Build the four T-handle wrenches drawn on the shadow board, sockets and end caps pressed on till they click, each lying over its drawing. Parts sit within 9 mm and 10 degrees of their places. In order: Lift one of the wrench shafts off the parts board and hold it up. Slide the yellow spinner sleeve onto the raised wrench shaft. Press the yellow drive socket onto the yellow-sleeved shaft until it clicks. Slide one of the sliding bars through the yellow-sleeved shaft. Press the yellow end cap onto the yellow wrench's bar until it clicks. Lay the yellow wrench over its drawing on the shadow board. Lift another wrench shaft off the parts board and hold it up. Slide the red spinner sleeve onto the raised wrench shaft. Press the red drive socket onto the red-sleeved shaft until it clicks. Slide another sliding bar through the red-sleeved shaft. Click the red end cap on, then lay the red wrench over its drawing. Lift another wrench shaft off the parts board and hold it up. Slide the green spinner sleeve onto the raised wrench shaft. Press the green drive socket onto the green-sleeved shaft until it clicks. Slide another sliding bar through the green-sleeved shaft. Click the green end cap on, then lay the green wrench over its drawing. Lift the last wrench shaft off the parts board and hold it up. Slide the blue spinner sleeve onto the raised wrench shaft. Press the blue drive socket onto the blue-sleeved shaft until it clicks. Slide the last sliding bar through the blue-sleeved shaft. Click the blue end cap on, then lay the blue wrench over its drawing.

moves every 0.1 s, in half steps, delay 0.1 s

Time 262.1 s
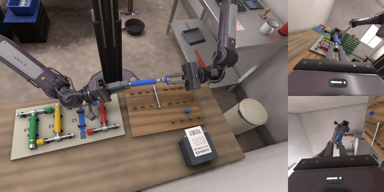C561 R502627329595479524520598505017e388584346 L539628338403498476479458588016e596577422

L493498504512500503500
L489498503508500502500
L485498501504500501500
L482498498
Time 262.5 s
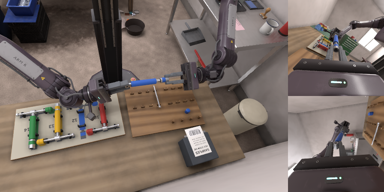C561 R502627329595479524520598505017e388584346 L537629338403498476480451585016e595578422

L478496497
L472496495500502502500
L466496496
L462496495
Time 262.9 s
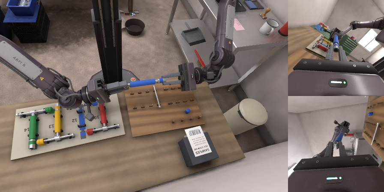C561 R501627328595479524520598505017e388584346 L534629337403498476480450584016e595579422

L458494496499504504500
L458494496
L460494496
L460492496497504503500
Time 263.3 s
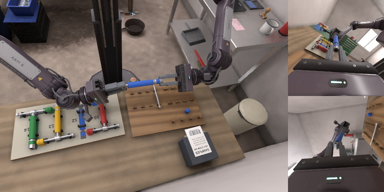C561 R499627328595479523520598505018e387584347 L531629336403498476481450584016e594580421

L461492499
L465494500
L469494501
L485494504500502502500
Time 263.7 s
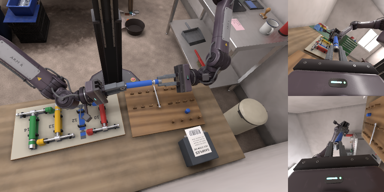C561 R499627327595480523520598504018e387583347 L530629335403497477481450585017e593581420

L500494508
L510496511498500500500
L516496510
L517498508
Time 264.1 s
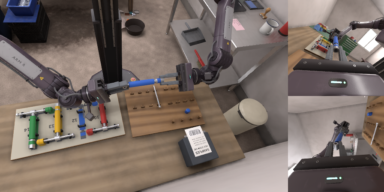C561 R501627329595480524520598505017e388584346 L532628337403497477481450585016e594580421

L515500506500498498500
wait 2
L507500504
hold
L498498501500500500500
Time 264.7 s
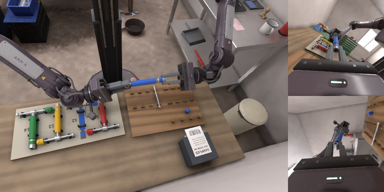C561 R503627329595480524520598505017e388584346 L534628337403497476481451585016e595579422

hold
hold
hold
L498498501
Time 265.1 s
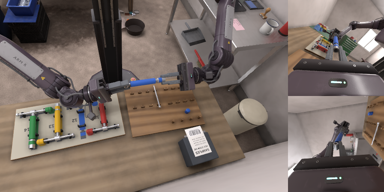C561 R502627329595479524520598505017e388584346 L533628337403497476481450585016e595580422

hold
hold
hold
L498498501
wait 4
L497498503500500500512
hold
hold
